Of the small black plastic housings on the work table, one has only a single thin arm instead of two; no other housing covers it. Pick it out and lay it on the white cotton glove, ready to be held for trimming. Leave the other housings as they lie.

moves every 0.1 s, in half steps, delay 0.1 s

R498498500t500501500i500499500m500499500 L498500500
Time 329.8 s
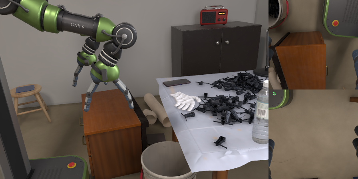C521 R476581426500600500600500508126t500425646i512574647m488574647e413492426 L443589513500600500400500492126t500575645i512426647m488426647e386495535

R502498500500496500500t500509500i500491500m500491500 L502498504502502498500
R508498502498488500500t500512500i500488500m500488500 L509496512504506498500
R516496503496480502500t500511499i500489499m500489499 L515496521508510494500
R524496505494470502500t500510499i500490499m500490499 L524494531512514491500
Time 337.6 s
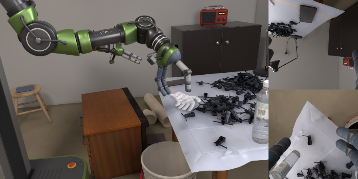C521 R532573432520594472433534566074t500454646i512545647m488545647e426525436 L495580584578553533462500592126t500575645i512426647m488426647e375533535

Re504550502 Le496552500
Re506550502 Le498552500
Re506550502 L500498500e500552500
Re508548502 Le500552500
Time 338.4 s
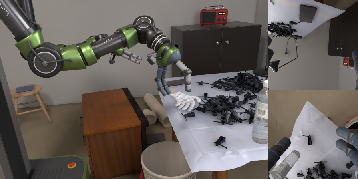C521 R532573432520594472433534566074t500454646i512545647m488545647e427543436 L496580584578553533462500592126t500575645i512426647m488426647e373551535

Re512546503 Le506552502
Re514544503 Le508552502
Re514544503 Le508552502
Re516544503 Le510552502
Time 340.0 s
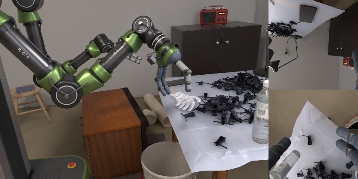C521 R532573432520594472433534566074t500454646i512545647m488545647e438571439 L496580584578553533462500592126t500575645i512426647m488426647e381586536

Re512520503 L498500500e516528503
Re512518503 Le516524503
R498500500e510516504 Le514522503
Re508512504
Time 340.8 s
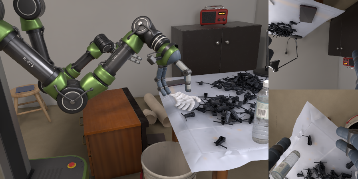C521 R532573432520594472433534566074t500454646i512545647m488545647e442577440 L495580584578553533462500592126t500575645i512426647m488426647e385594537

hold
hold
hold
Re504504502 Le506506502
hold
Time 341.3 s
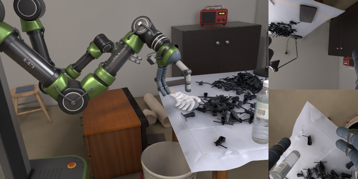C521 R532573432520594472433534566074t500454646i512545647m488545647e442577440 L495580584578553533462500592126t500575645i512426647m488426647e385595537

Re508508502 Le512514501
Re510510502 Le514516503
Re512514503 Le518522503
Re514516503 Le520526503
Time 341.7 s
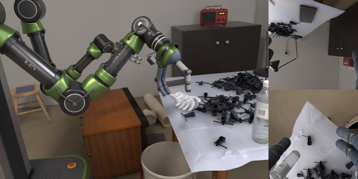C521 R532573432520594472433534566074t500454646i512545647m488545647e443579441 L495580584578553533462500592126t500575645i512426647m488426647e387597537

Re516518505 Le524528505
R498496500e518520505 Le526532503
Re520522505 L500496500e532536504
Re522524507 Le534538506
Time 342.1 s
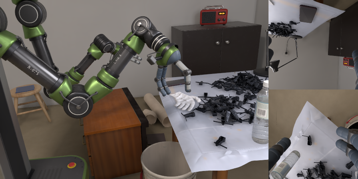C521 R532573432520594472433534566074t500454646i512545647m488545647e446582441 L495580584578553533462500592126t500575645i512426647m488426647e390602538

Re524524507 Le538540506
Re526526507 Le540542506
R500498498e526526507 Le544544508
Re528526507 Le546544508
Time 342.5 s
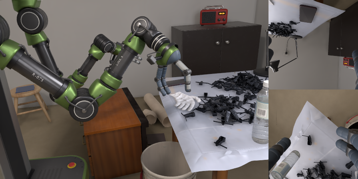C521 R532573432520594472433534566074t500454646i512545647m488545647e449586443 L496580584578553533462500592126t500575645i512426647m488426647e396609539

Re528526507 Le548542508
Re528524507 Le548540508
Re526524507 Le550538508
Re526522507 Le550536508
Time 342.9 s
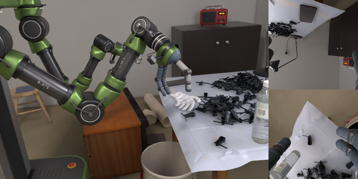C521 R532573432520594472433534566074t500454646i512545647m488545647e454591444 L496580584578553533462500592126t500575645i512426647m488426647e404616540

Re526522507 Le550536508
Re526522507 Le552534507
Re526520507 Le555532509
Re526520507 Le555530509
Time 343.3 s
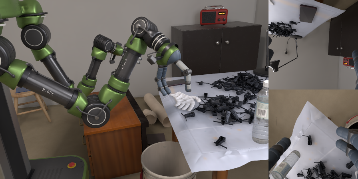C521 R532573432520594472433534566074t500454646i512545647m488545647e459595445 L496580584578553533462500592126t500575645i512426647m488426647e412622541

R498500500e524520507 Le555528509
Re524518507 Le555526509
Re524518507 Le555524509
Re522516507 Le552522507
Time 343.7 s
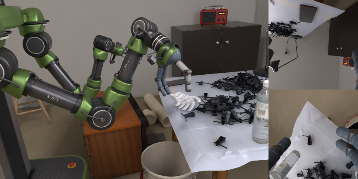C521 R532573432520594472433534566074t500454646i512545647m488545647e463598446 L496580584578553533462500592126t500575645i512426647m488426647e422628543

Re520514505 L498500498e546518508
Re516512503 Le538514506
Re512510503 Le530512505
hold
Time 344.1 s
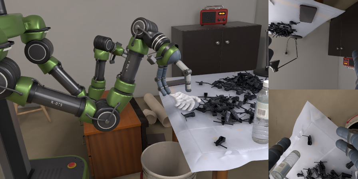C521 R532573432520594472433534566074t500454646i512545647m488545647e467600447 L496580584578553533462500592126t500575645i512426647m488426647e430631544

R498500498e506506502 Le518506503
Re504506502
hold
hold
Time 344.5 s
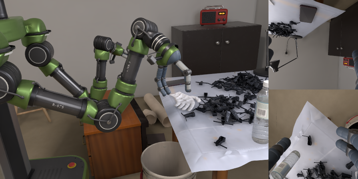C521 R532573432520594472433534566074t500454646i512545647m488545647e468601448 L496580584578553533462500592126t500575645i512426647m488426647e433632545

L498500500
R498500500
hold
hold
hold
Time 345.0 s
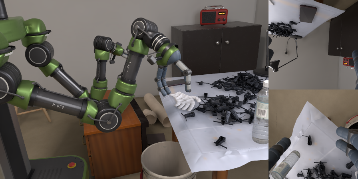C521 R532573432520594472433534566074t500454646i512545647m488545647e469602448 L496580584578553533462500592126t500575645i512426647m488426647e434633545

R512514499t500505500i500495500m500495500
R528530501502500502500t500512500i500488500m500488500
R548554504504498502500t500508500i500493500m500493500
R562570505506498504500t500509499i500493499m500493499
R576584504506498504500t500503500i500497500m500497500
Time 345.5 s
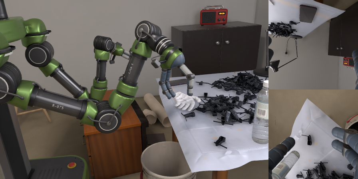C521 R536578432519594473432532566058t500462646i512537647m488537647e468602447 L496580584578553533462500592126t500575645i512426647m488426647e433633545

R584592504508498506500t500510498i500492499m500492499
R588594504510496506500t500522494i500482497m500482497
R590596506510496506500t500499500i500500501m500500501
R590594506512496507500i500505501m500505501
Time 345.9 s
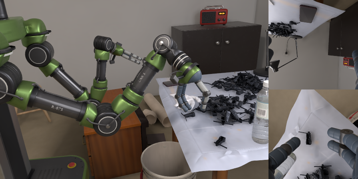C521 R551593433515596477430527566036t500475643i512528646m488528646e468603444 L496580584578553533462500592126t500575645i512426647m488426647e433633545

R590594506514494507500t500488503
R586586504516494509500i500504500m500504500
R580578504518494509500
R564562501519494511500
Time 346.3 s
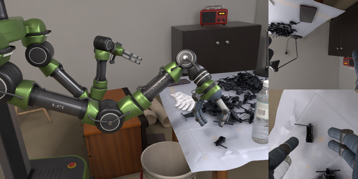C521 R566610435510598485427518566048t500467645i512532647m488532647e472598441 L496580584578553533462500592126t500575645i512426647m488426647e433633545

R548550502519494511500
R530536501514494507500
R518524499510496504500
R508514500
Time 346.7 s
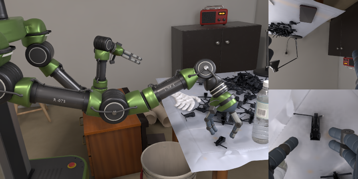C521 R576620435503600495424506565049t500466645i512533647m488533647e477587438 L496580584578553533462500592126t500575645i512426647m488426647e433633545

hold
hold
hold
Rt500504500i500496500m500496500
R494500498t500505500i500495500m500495500
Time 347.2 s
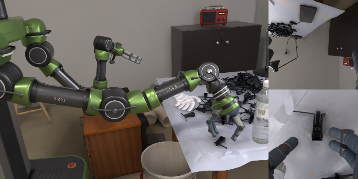C521 R577622435503600498424504564049t500466645i512533647m488533647e478585437 L496580584578553533462500592126t500575645i512426647m488426647e433633545

R490502498t500505500i500495500m500495500
R488506499t500502500i500499500m500499500
R488506499t500505499i500496499m500496499
R490506498t500501500i500499500m500499500
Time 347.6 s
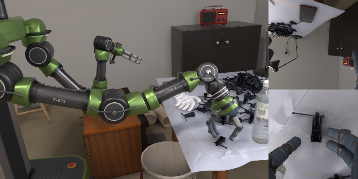C521 R576622435503600497424504564040t500471646i512528647m488528647e477587437 L496580584578553533462500592126t500575645i512426647m488426647e433633545

R494506498t500505499i500496499m500496499
R496508498t500499500i500500501m500500501
R498510498
R498512498
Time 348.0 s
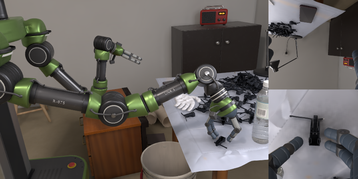C521 R575624435503600498424504564034t500475645i512526646m488526646e476590437 L496580584578553533462500592126t500575645i512426647m488426647e433633545

R498512500
R498514500
R498498500
hold
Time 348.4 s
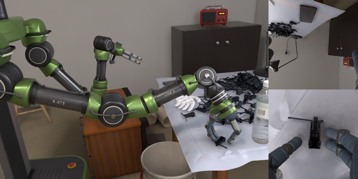C521 R575625435503600497424504564037t500473645i512527647m488527647e476590437 L495580584578553533462500592126t500575645i512426647m488426647e433633545

hold
Ri500500499m500500499
hold
hold
hold
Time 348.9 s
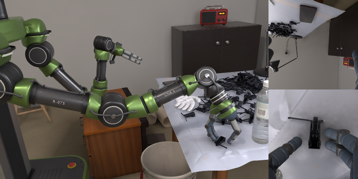C521 R575625435503600497424504564037t500473645i512526646m488526646e476590437 L496580584578553533462500592126t500575645i512426647m488426647e433633545

Rt500504501i500496501m500496501
hold
Rt500505500i500496500m500496500
Rt500506500i500495500m500495500
Rt500506500i500495500m500495500
Rt500505500i500495500m500495500
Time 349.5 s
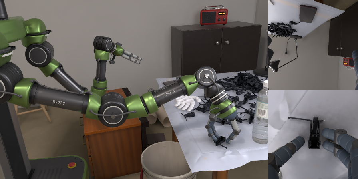C521 R575625435503600497424504564026t500478646i512522647m488522647e476590437 L496580584578553533462500592126t500575645i512426647m488426647e433633545

Rt500506500i500495500m500495500
Rt500506500i500495500m500495500
Rt500501500i500498500m500495500
Rt500504498i500497499m500497499
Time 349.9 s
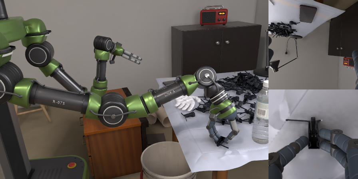C521 R575625435503600497424504564016t500484646i512517647m488517647e476590437 L496580584578553533462500592126t500575645i512426647m488426647e433633545

Rt500508496i500494497m500494497
Rt500512494i500491496m500492496
R498492500t500511496
R498482500
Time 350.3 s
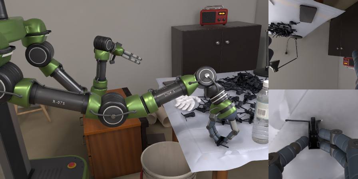C521 R575625435503600497424504564014t500485645i512516646m488516647e476590437 L496580584578553533462500592126t500575645i512426647m488426647e433633545

R496466504
R496452508
R495444514
R495442520
